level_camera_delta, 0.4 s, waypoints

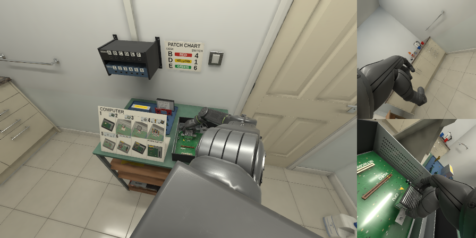R 71 713 563, 0 100 0, -99 0 15, 49, tips 12 8 105, 21 69 106, 5 69 105, -8 36 47, -18 35 43. L -564 394 -104, -40 91 13, 71 40 -58, 28, tips 13 -11 91, 13 -67 92, 5 -36 62, -8 -34 55, -18 -33 50. Base. Head -60 46. Camera 772, 0 72 70, 100 0 0

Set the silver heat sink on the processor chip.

R500508500500500500485t503525496i499489498m500487497r500500500l500500500 L500500499500500500501t499501500i500500500m500500500l500500500 E501500
